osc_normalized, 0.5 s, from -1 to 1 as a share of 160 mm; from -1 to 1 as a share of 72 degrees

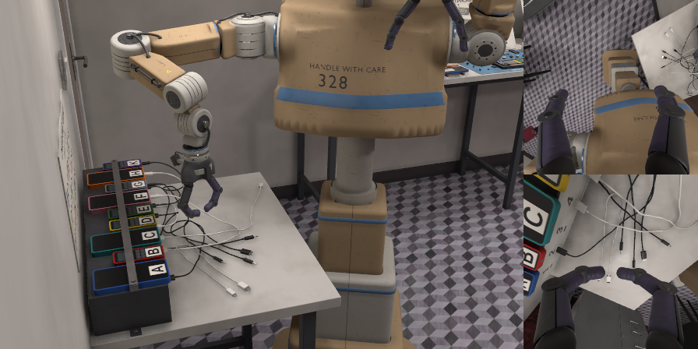R 285 -358 146, 2 4 -100, -82 57 0, 15, tips 0 -16 130, 0 16 130. L 255 125 559, 0 0 -100, 0 -100 0, 126, tips 0 75 146, 0 -74 147. Base. Camera 1510 -17 870, -89 -14 -44, -15 99 -2

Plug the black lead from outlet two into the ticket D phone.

[-0.140, 0.109, -0.442, -0.006, 0.003, 0.006, 0.76, 0.000, 0.000, 0.000, 0.000, 0.000, 0.000, 0.000, -0.002, 0.000, 0.000, 0.000, 0.000, -1.00, 0.000, 0.000, 0.000, 0.000, 0.000, 0.000, 0.000, 0.000, 0.000]
